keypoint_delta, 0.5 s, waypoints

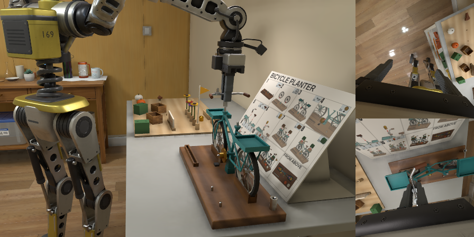R 140 179 777, -2 100 -1, 18 -1 -98, 12. L -492 22 1494, 0 100 0, 88 0 -47, 110. Base. Camera 404, 0 30 95, 100 -1 0

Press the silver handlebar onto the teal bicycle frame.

R500513500502500489498501511 B500500500
